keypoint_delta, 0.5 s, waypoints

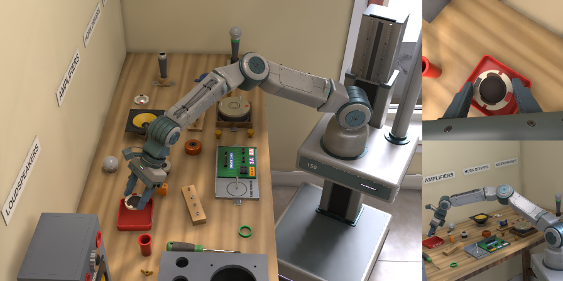R -218 1073 1015, -41 86 -32, -62 -1 78, 57. Base. Camera 1153, 0 64 76, 100 0 0

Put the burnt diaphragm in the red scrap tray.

R500516502497500503503500497 B500500500
